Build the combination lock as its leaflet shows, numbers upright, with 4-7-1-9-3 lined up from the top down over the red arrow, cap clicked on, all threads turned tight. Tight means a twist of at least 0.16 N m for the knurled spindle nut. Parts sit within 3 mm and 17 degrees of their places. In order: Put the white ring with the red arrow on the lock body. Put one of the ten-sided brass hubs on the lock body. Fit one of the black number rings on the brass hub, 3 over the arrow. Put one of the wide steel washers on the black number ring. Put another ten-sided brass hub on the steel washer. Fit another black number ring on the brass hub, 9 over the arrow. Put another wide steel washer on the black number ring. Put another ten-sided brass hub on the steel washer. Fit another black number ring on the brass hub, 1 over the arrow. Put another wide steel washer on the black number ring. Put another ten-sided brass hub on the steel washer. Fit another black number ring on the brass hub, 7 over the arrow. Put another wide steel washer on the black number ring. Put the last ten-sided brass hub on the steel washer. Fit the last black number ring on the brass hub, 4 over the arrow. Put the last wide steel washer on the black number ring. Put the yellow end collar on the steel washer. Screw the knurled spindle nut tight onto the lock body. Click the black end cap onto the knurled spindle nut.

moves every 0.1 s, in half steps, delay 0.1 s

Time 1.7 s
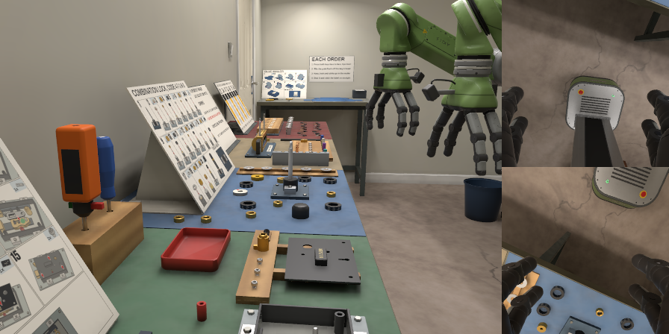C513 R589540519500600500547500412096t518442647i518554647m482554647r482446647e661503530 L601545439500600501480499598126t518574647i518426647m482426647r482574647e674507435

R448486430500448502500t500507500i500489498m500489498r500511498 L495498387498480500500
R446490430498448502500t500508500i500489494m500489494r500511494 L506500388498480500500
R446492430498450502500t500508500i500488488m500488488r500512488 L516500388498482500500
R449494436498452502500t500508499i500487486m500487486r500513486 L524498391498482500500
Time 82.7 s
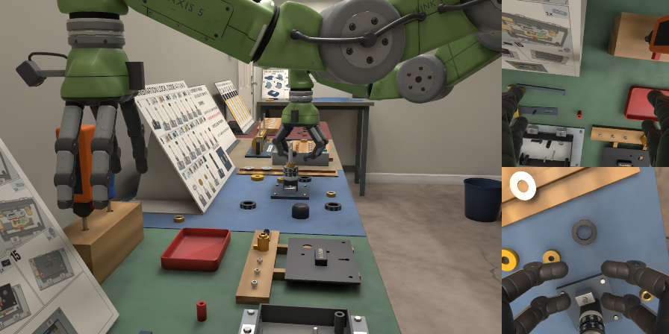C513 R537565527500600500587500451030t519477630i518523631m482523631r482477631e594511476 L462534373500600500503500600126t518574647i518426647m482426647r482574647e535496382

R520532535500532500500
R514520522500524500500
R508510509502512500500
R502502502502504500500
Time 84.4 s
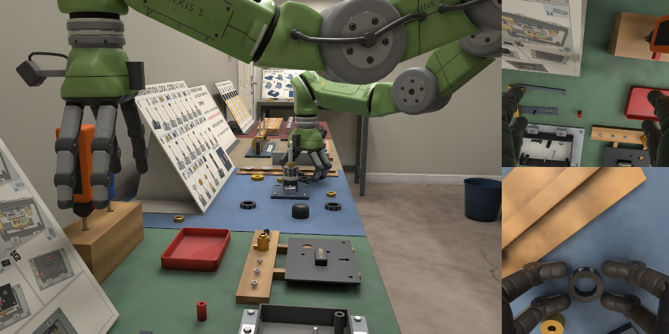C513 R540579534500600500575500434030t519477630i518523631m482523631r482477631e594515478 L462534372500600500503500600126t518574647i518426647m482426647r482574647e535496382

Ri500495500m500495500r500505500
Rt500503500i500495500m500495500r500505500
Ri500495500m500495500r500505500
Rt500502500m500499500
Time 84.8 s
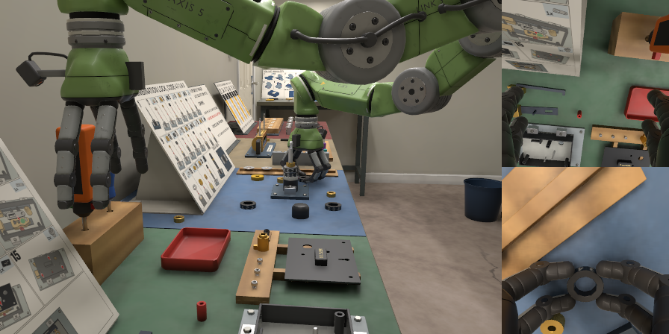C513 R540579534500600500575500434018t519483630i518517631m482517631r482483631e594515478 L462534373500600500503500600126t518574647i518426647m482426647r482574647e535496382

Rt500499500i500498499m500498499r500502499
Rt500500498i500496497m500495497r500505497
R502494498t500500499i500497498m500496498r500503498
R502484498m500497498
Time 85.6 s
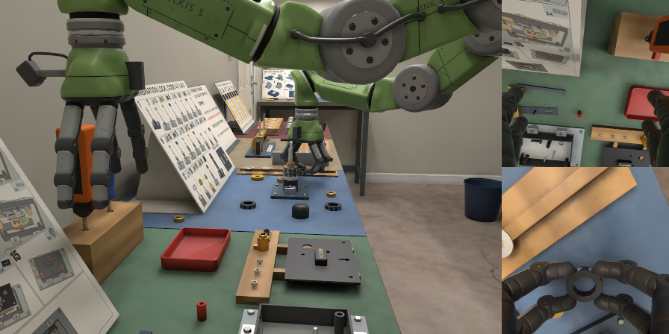C513 R539570532499600500580501440017t519483630i518516630m482516630r482483631e594512477 L462534373500600500503500600126t518574647i518426647m482426647r482574647e535496382

R485416460500466498500i500497498r500505497
R480418453500466498500
R476426443498466498500
R473436434498464500500i500497499
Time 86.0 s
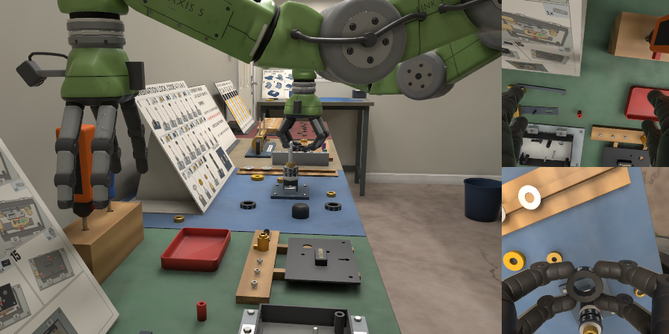C513 R535552523500600501592501462017t519483630i518516630m482516631r482483631e595505474 L462534372500600500503500600126t518574647i518426647m482426647r482574647e535496382

R472452430498464500500
R472468430498466498500
R478482441498468498500
R485492458498474500500
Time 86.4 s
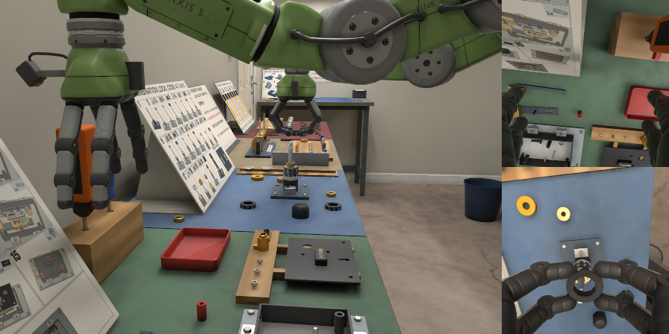C513 R530543508500600501599500487017t519483630i518516630m482516631r482483631e595500471 L462534372500600500503500600126t518574647i518426647m482426647r482574647e535496382

R492496477498482500500
R499498492
hold
hold
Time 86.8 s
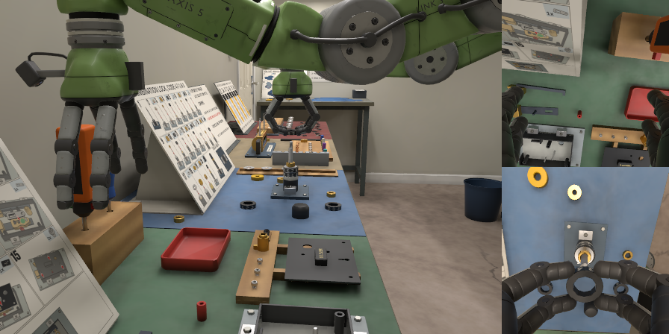C513 R528542504500600500600500498017t519483630i518516630m482516631r482483631e595500471 L462534372500600500503500600126t518574647i518426647m482426647r482574647e535496382

hold
R502508500
R502522500502498500500
R502542500
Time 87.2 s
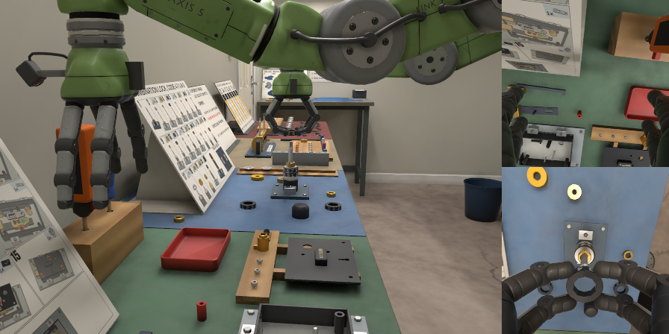C513 R528544504500600500600500498017t519483630i518516630m482516631r482483631e595501471 L462534372500600500503500600126t518574647i518426647m482426647r482574647e535496382

R502558500
R502556500
R502546500
R502534500
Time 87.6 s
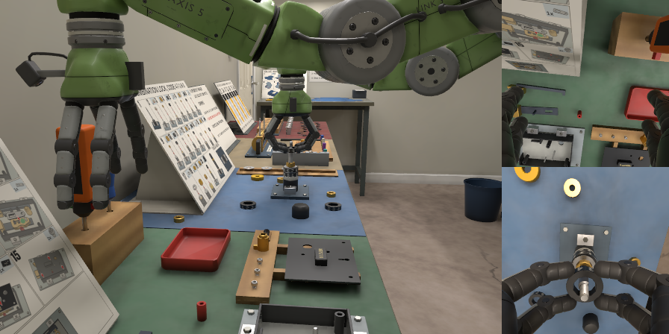C513 R528555504501600501600499498017t519483630i518516630m482516631r482483631e596507470 L462534372500600500503500600126t518574647i518426647m482426647r482574647e535496382

R504524499
R502518500
R502516500r500504498
R502510500i500499500m500499500r500501500
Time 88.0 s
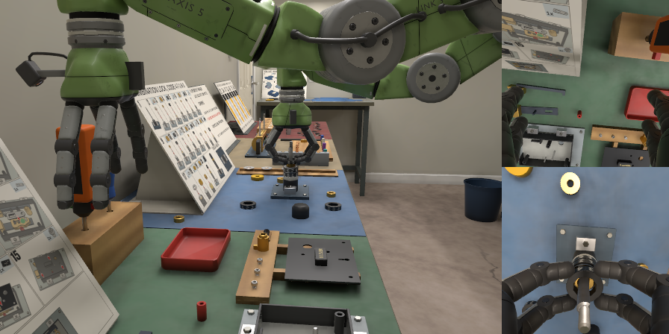C513 R528561504501600501600499499017t519483630i518516630m482516631r482483631e596509470 L462534372500600500503500600126t518574647i518426647m482426647r482574647e535496382

Rt500499500i500501500m500501500r500499500
R502500500t500498500i500502500m500502500
Rt500497500i500503500m500502500r500498500
Rt500497500i500503500m500503500r500497500
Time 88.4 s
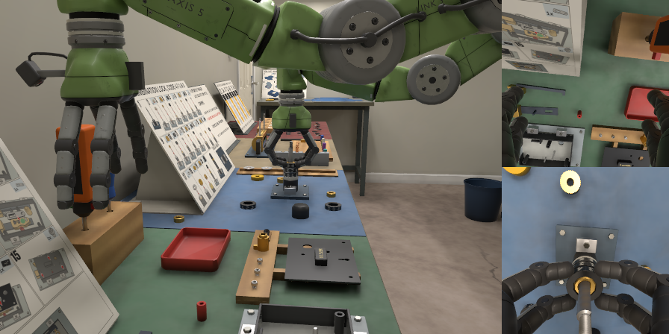C513 R528562504500600501600500498019t519482630i518517631m482517631r482482631e596509470 L462534372500600500503500600126t518574647i518426647m482426647r482574647e535496382

Ri500503500m500503500r500497500
Ri500503500m500503500
hold
R502492500t500499501i500502500m500502500r500499500
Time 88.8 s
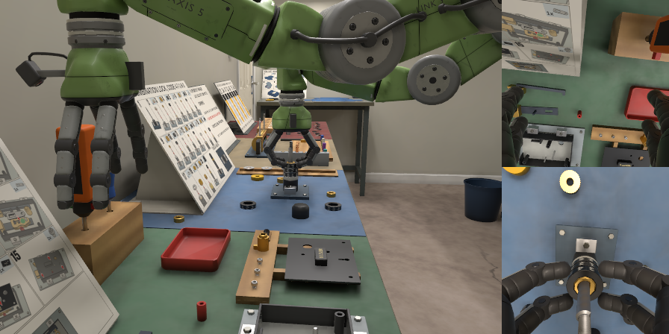C513 R528562504500600501600500498026t519479630i518521631m482521631r482479631e596509470 L462534372500600500503500600126t518574647i518426647m482426647r482574647e535496382

R502476500
R502454502
R502432502
R503440520
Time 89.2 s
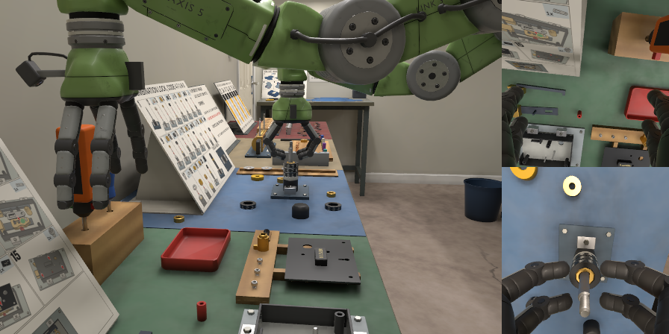C513 R528553504500600501600500499028t519478631i518522631m482522631r482478631e596506470 L462534372500600500503500600126t518574647i518426647m482426647r482574647e535496382

R505480556500502500500
R506518586500504500500
R506534596500506500500
R506538596500506500500
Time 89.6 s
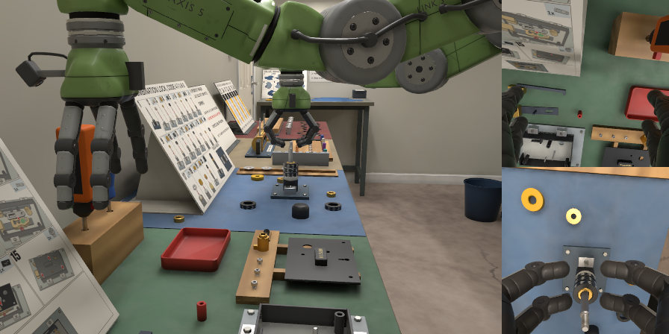C513 R528553519500600500600500496028t519478631i518522631m482522631r482478631e590505476 L462534372500600500503500600126t518574647i518426647m482426647r482574647e535496382

R508538594
R507538592502504502500
R507538592502506502500
R507538590502506502500
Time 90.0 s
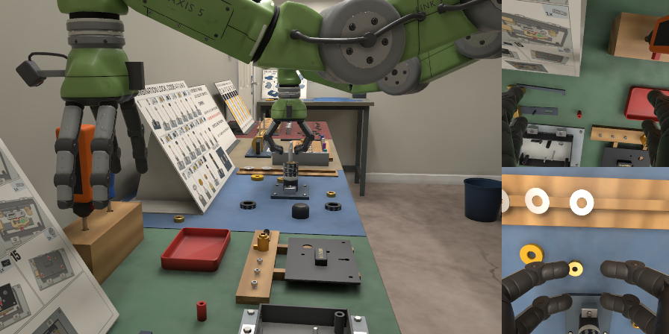C513 R529562540500600499600500492028t519478631i518522631m482522631r482478631e584506487 L462534372500600500503500600126t518574647i518426647m482426647r482574647e535496382

R506534582502504502500
R505528564502504502500
R503520544502504502500
R504510524502504502500
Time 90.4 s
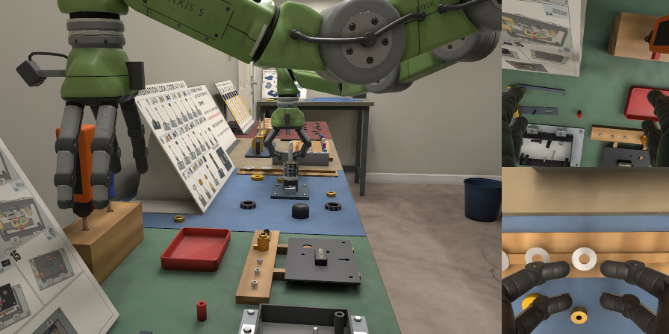C513 R529568554500600499599500489028t519478631i518522631m482522631r482478631e580505496 L462534373500600500503500600126t518574647i518426647m482426647r482574647e535496382

R503502508
hold
R502500498
hold
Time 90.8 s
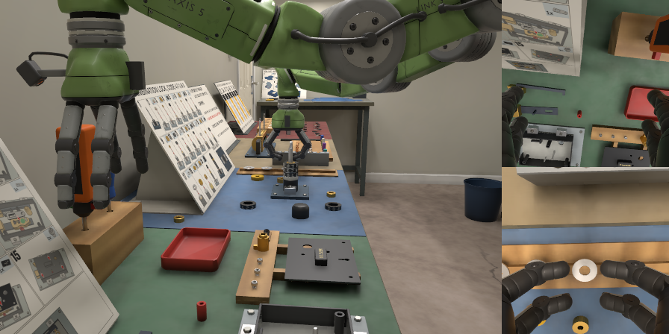C513 R530569555500600500599500488028t519478631i518522631m482522631r482478631e580505496 L462534372500600500503500600126t518574647i518426647m482426647r482574647e535496382

hold
R500512500
R502526500
R502530498
R502526498
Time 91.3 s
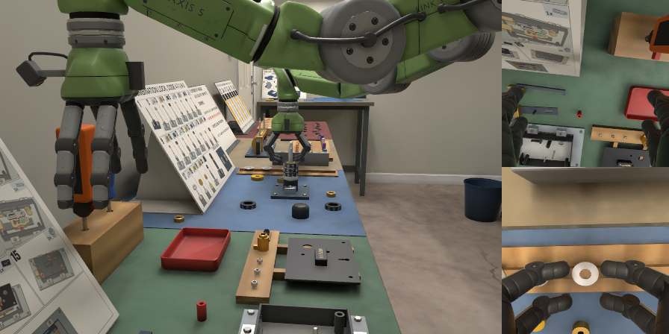C513 R529573555500600500599500488028t519478631i518522631m482522631r482478631e580507497 L462534373500600500503500600126t518574647i518426647m482426647r482574647e535496382

R502518498
R502512500
hold
hold
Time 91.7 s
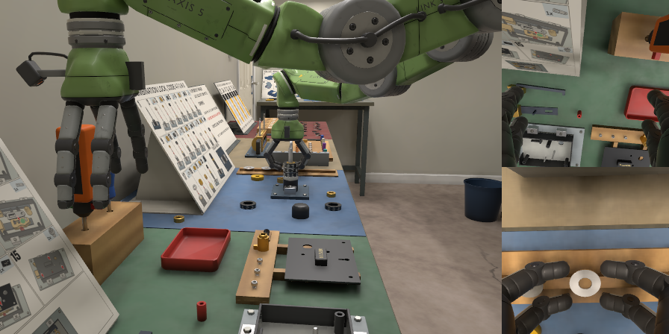C513 R529577555500600500599500488028t519478631i518522631m482522631r482478631e580508497 L462534373500600500503500600126t518574647i518426647m482426647r482574647e535496382

hold
Rt500506500i500495500m500495500r500505500
hold
Ri500495500m500495500r500505500
Rt500503500i500495500m500495500r500505500
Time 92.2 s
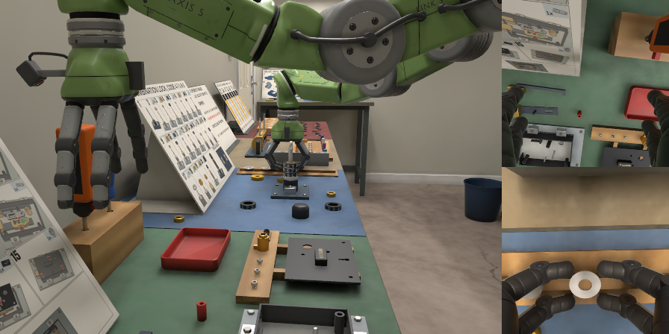C513 R529577555500600500599500488018t519484631i518518631m482518631r482483631e580508497 L462534373500600500503500600126t518574647i518426647m482426647r482574647e535496382

Ri500495500m500495500r500505500
Rt500502500i500495500m500495500r500505500
Rt500503500i500495500m500495500r500505500
Rt500504500i500495500m500495500r500505500
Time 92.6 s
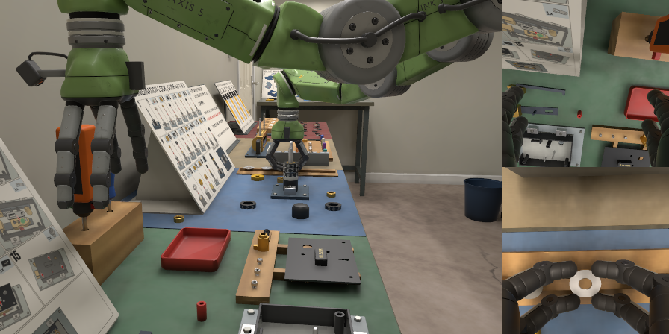C513 R529577555500600500599500488011t519486631i518513631m482513631r482487631e580508497 L462534373500600500503500600126t518574647i518426647m482426647r482574647e535496382

Rt500504500i500495500m500499500r500506500
Rt500499499i500494499r500506499
Ri500494499r500507499
Ri500494499
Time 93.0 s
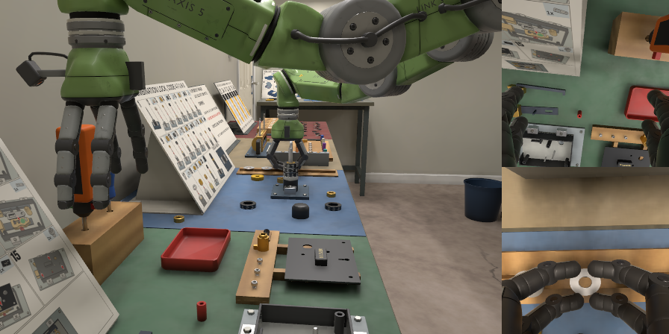C513 R529576555500600501599501488007t519487631i518510631m482511631r482491631e580508497 L462534372500600500503500600126t518574647i518426647m482426647r482574647e535496382

Rt500503499i500497498m500497498r500503498
Rt500505499i500495497m500494497r500505497
hold
hold
R504498497
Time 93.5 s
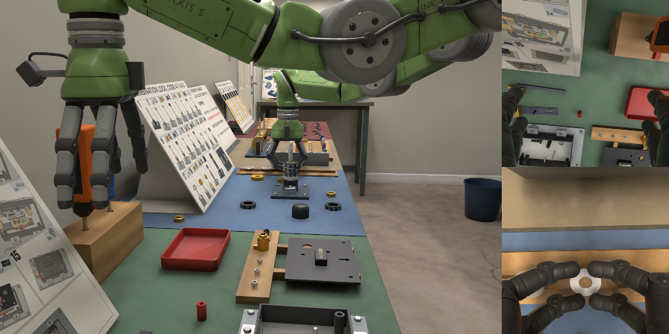C513 R529576555500600501599500488004t519489630i518510631m482510631r482491631e580508497 L462534372500600500503500600126t518574647i518426647m482426647r482574647e535496382

R501488496i500494498
R500470488
R499452470r500506497
R500440449t500503498i500494497m500495497
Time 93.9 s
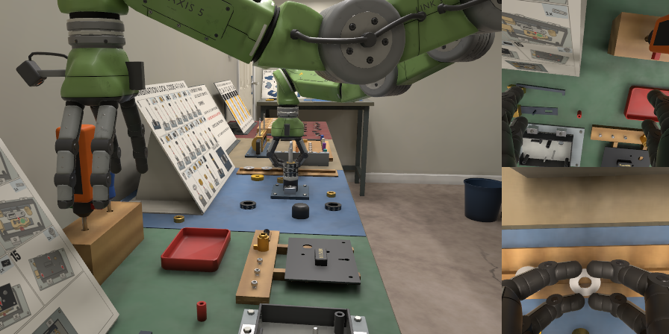C513 R529572553499600500599501488003t519490631i518509631m482510631r482491631e581507494 L462534373500600500503500600126t518574647i518426647m482426647r482574647e535496382

R500434437
R498434427
R497436423
R497442421
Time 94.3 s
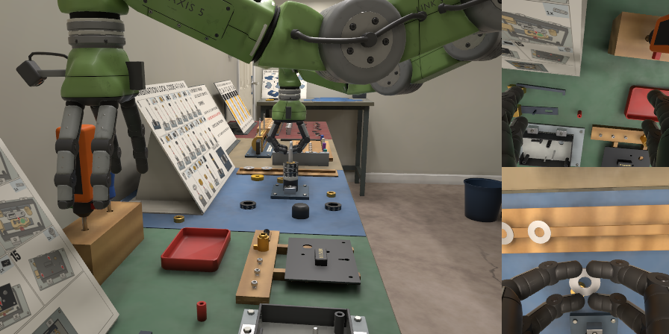C513 R529558540499600501599501488003t519490631i518509631m482510631r482491631e585505485 L462534372500600500503500600126t518574647i518426647m482426647r482574647e535496382

R496446417
R498452413
R497458411
R498466413
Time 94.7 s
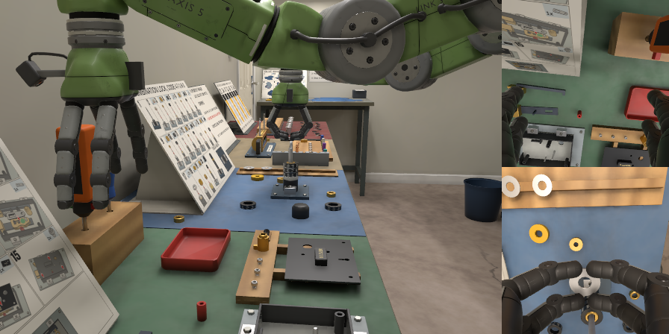C513 R528547522499600501599501488003t519490631i518509631m482510631r482491631e590502476 L462534373500600500503500600126t518574647i518426647m482426647r482574647e535496382

R498476417
R499488433
R500496453
R500498474
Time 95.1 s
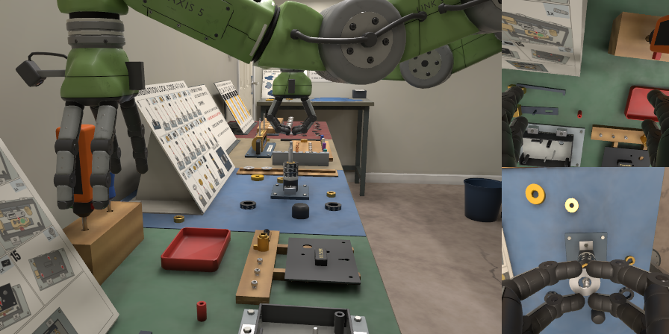C513 R528543506499600501599501488003t519490631i518509631m482510631r482491631e594502471 L462534372500600500503500600126t518574647i518426647m482426647r482574647e535496382

hold
hold
hold
hold
